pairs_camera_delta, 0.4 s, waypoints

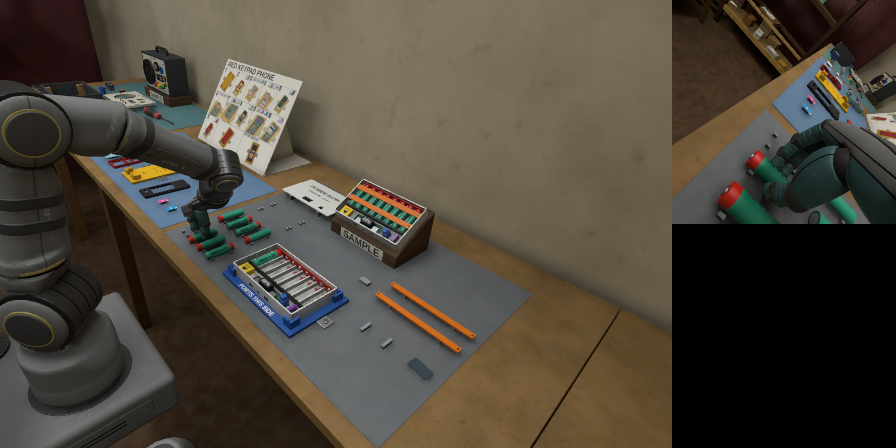R -300 21 885, -6 85 52, -68 -41 61, 14, tips 13 27 104, 20 53 105, 6 53 105. Base. Camera 508, 6 -85 -52

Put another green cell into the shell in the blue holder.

position x=+1 y=-8 z=-6 rotation rx=-0.4 ry=+0.6 rz=-0.1 grip=-13 thumb thumb_x=+1 thumb_y=+9 thumb_z=-3 index index_x=+0 index_y=-5 index_z=-2 middle middle_x=-1 middle_y=-6 middle_z=-3 | base forward=+0 left=+0 turn_left=+0.0
